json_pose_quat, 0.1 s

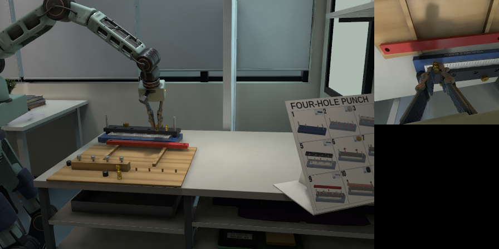R 648 15 110, 5 41 -91, -99 12 0, 14. Base. Camera 684 -1317 439, 6 97 -25, 100 -7 -2
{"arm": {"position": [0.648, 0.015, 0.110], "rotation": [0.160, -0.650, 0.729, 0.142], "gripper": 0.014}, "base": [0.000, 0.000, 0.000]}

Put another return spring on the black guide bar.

{"arm": {"position": [0.631, 0.066, 0.109], "rotation": [0.145, -0.714, 0.666, 0.160], "gripper": 0.000}}
